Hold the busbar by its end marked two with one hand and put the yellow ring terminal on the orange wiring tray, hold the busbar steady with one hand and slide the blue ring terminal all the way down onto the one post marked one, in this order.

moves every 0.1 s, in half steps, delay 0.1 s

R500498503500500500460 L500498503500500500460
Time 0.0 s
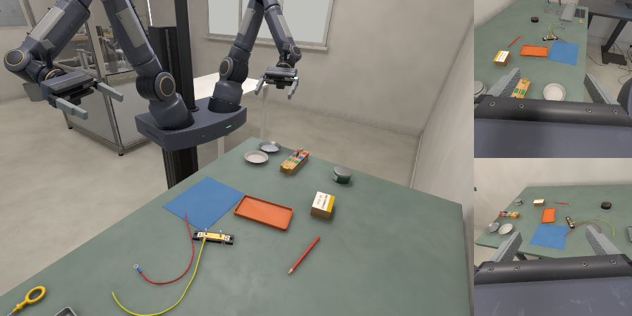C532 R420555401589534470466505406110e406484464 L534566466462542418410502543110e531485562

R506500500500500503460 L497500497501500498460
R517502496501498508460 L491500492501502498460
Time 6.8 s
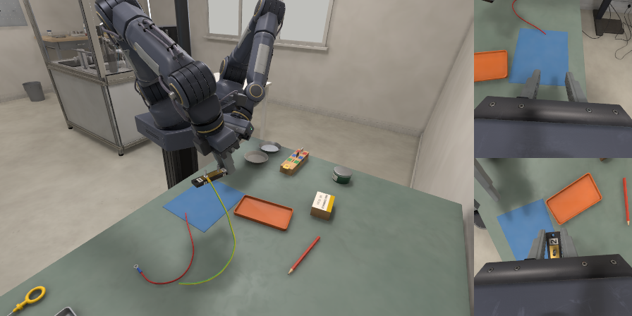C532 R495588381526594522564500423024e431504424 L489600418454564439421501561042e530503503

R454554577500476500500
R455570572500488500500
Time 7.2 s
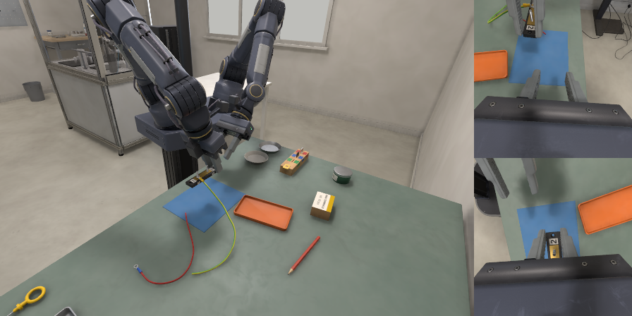C532 R485601399522594526578500437024e425501427 L489600418454564439421501561042e530503503

R470580540
R475570531
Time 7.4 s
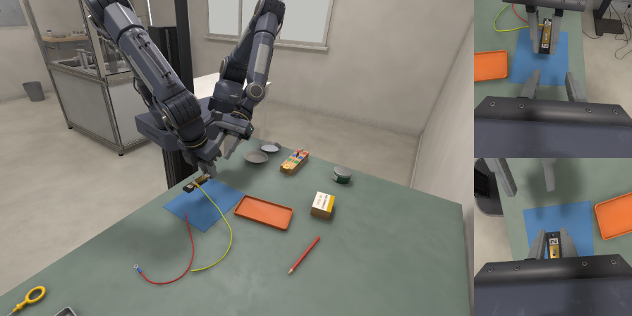C532 R481610404522594526577500437024e424503426 L489600418454564439421501561042e530503503

R484554521e498524477
R492534512
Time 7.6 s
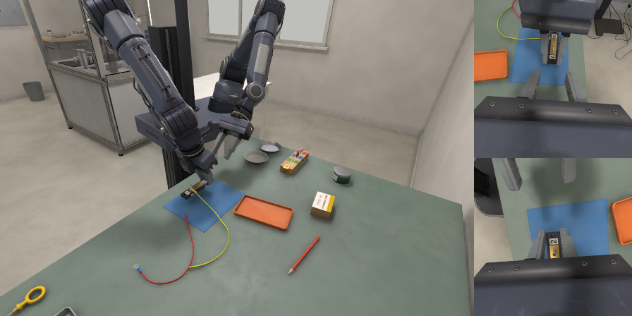C532 R479616406522594527577500437024e425504424 L489600418454564439421501561042e530503503

R496516507
hold
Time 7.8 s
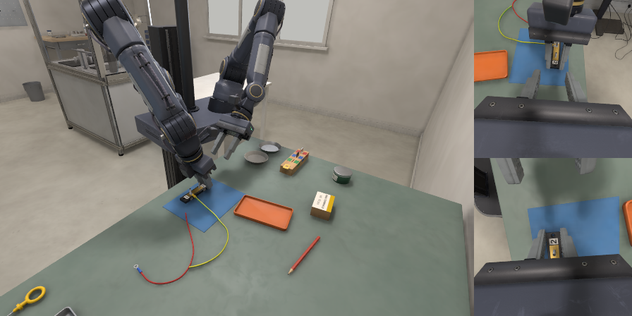C532 R478621407522594526577500437024e424506422 L489600418454564439421501561042e530503503

hold
hold
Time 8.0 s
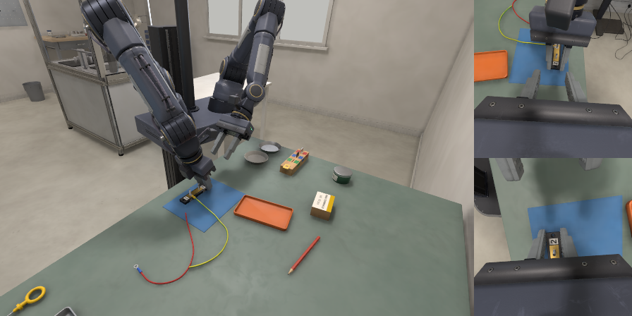C532 R478621407522594526577500437024e424506422 L489600418454564439421501561042e530503503

R500498503500500500518
hold
hold
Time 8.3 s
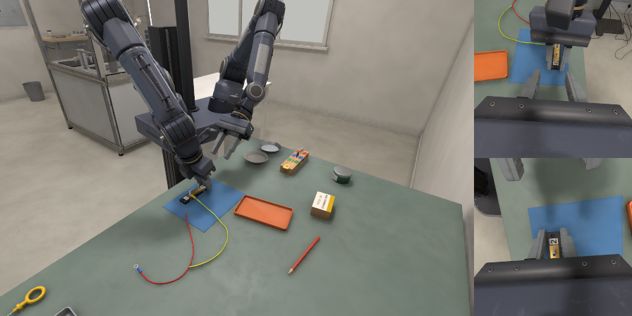C532 R478621407522594526577500437024e424506422 L489600418454564439421501561042e530503503

hold
hold
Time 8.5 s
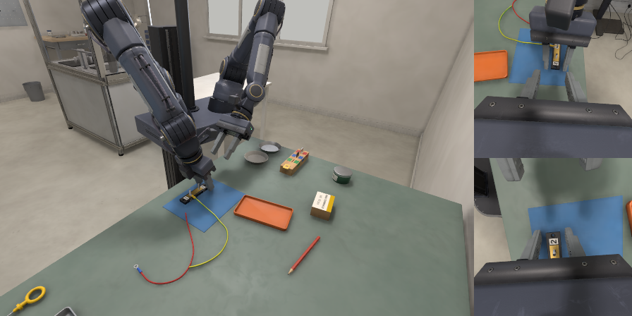C532 R478621407522594526577500437042e424506422 L489600418454564439421501561042e530503503

hold
R500496500
R500484500 L499498502500502500500
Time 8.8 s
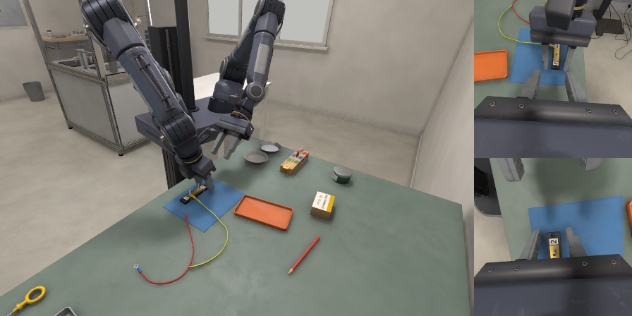C532 R478621407522594526577500437042e424506422 L489600418454564439421501561042e530503503

R499472492497498500500 L497498500
R499474465494490498500 L496498499
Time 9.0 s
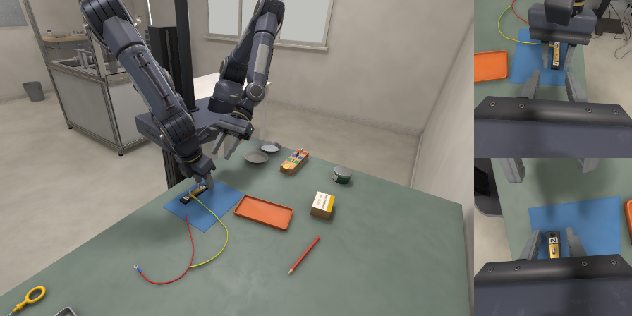C532 R478619407522594526577500437042e424506423 L489600417454564439421501561042e530503503

R497480439490482496500 L494500498
R495486432484476494500 L492500493
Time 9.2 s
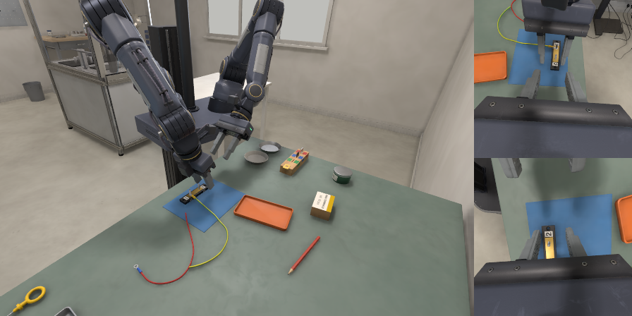C532 R478617402522594525580497441042e423505424 L488600417453564439421501562042e530503503

R496488441482472493500 L491500492501500498500
R495490445481468494500 L488500492
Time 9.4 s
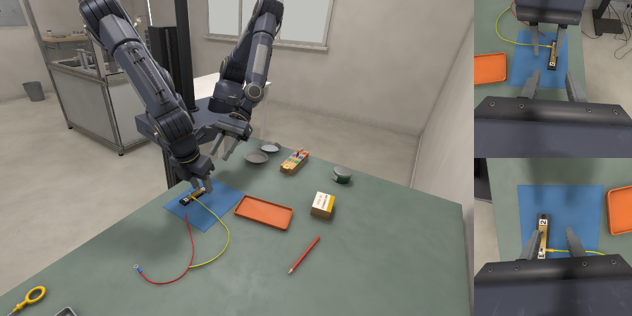C532 R478616395522595521586492449042e423506423 L487600416453565439421501562042e529504502

R495490448481468494500 L487502491
R495490454481470494500 L488506489500502500500
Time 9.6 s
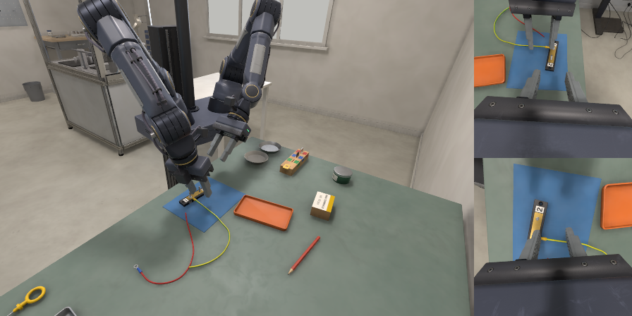C532 R477615389521596517591487460042e422507422 L486600415454565440421501562042e527504501

R494490458481470494500 L485508490
R493490462480468496500 L484510488503500500500
